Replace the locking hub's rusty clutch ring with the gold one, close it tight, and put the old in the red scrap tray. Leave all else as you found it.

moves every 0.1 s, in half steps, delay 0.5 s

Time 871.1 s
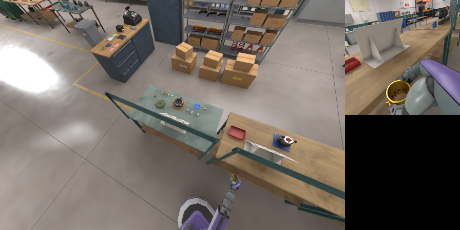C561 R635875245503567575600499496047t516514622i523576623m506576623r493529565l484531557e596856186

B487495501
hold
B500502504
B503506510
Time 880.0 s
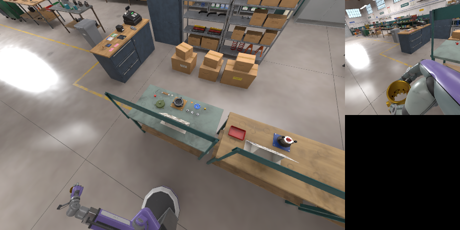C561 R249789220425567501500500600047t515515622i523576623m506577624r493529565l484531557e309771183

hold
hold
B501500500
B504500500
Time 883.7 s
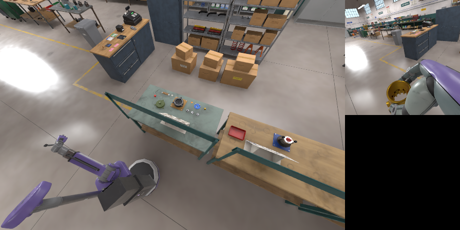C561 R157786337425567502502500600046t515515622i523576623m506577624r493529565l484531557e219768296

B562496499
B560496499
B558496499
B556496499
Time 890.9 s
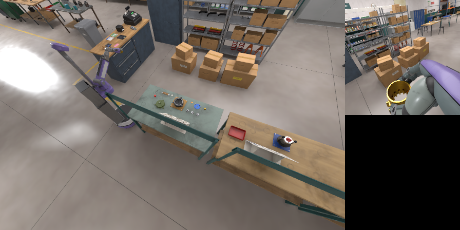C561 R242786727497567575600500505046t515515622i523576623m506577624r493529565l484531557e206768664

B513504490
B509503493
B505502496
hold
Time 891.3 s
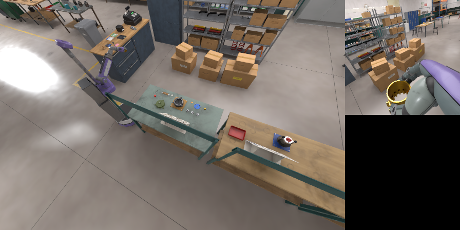C561 R256786732501567575600500499046t515515622i523576623m506577624r493529565l484531557e218768672

hold
hold
hold
hold
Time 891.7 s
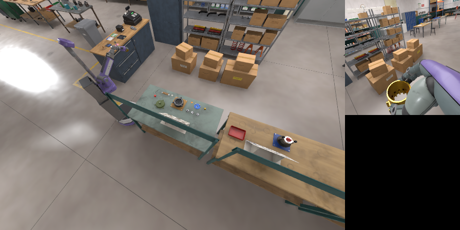C561 R264786734504567574600500495046t515515622i523576623m506577624r493529565l484531557e224768676

B504502500
B511505501
B520509501
B529513501
B537516502
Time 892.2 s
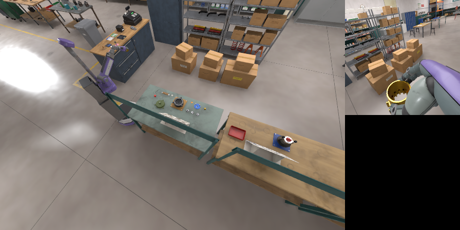C561 R264786734504567574600500495046t515515622i523576623m506577624r493529565l484531557e224768676

B544519502
B550522503
B555525503
B559526503
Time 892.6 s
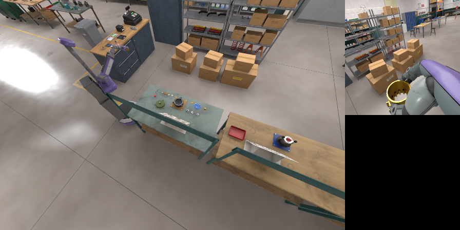C561 R266786738504566575600499495046t515515622i523576623m506577624r493529565l484531557e226768681

B562527503
B564528503
B564528503
B563528503
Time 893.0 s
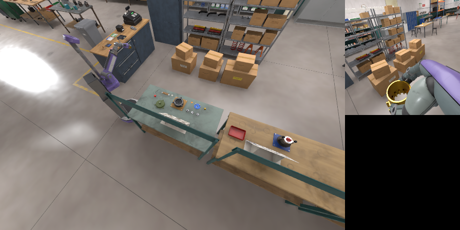C561 R273786757503566575600500496046t515515622i523576623m506577624r493529565l484531557e234768699

B560527503
B556525503
B552523503
B545520502
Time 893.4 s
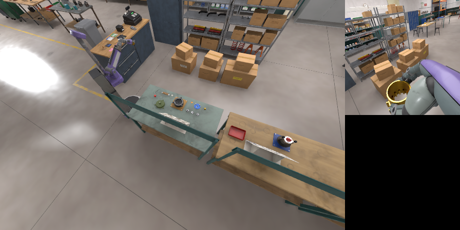C561 R284786785503567575600500497046t515515622i523576623m506577624r493529565l484531557e245768726

B539517502
B531514502
B523510501
B514506501
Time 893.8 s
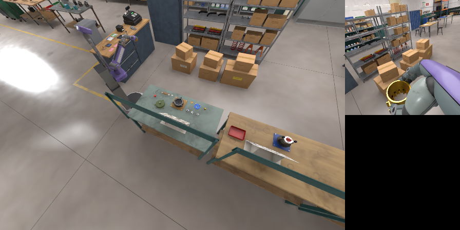C561 R293786809502567575600500498046t515515622i523576623m506577624r493529565l484531557e256768752

hold
B503501498
B505502494
B510504491
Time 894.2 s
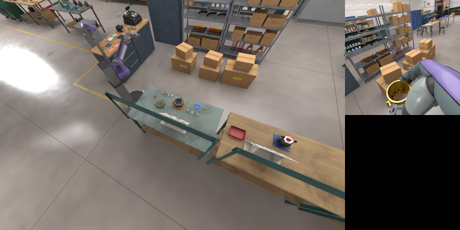C561 R300786828502567575600500498047t515515622i523576623m506577624r493529565l484531557e263768769

B514505488
B518506485
B521507482
B525509478
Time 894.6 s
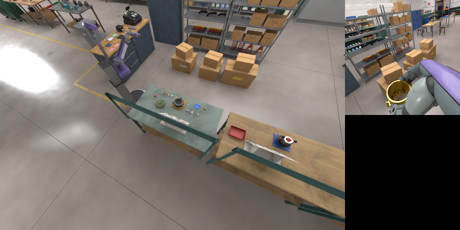C561 R302786833501567575600500498047t515515622i523576623m506577624r493529565l484531557e265768773

B529510475
B533511472
B536512469
B540513465
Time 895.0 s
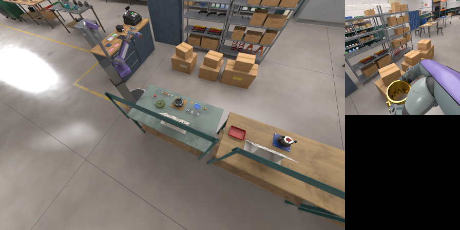C561 R309786835504567574600499495046t515515622i523576623m506577624r493529565l484531557e271768777

B544514463
B547515461
B549516458
B552516455
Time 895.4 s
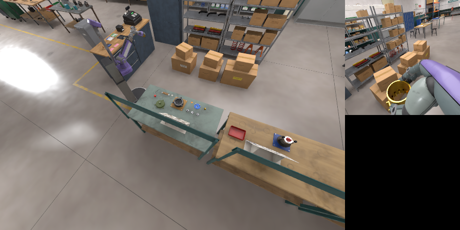C561 R328786839510567574599499488046t515515622i523576623m506577624r493529565l484531557e284768784

B555517453
B558518451
B560519449
B562519447
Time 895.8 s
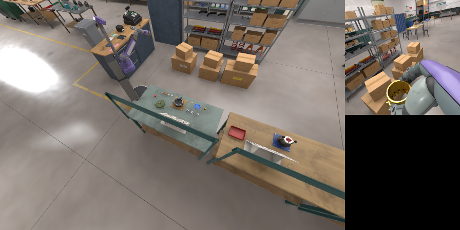C561 R354786843518567572597500477046t515515622i523576623m506577624r493529565l484531557e304768793

B563519446
B566520444
B567520443
B569521442
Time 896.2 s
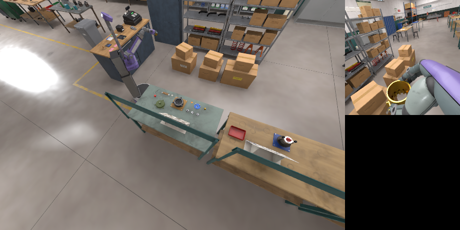C561 R388786843528567569593500463046t515515622i523576623m506577624r493529565l484531557e332768800

B570521441
B570521440
B570521440
B571521440
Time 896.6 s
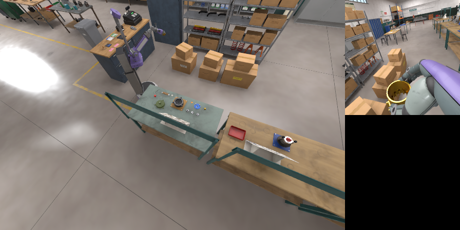C561 R427786837539567564586500449047t515515622i523576623m506577624r493529565l484531557e365768804

B571521440
B571522439
B571522440
B569521441
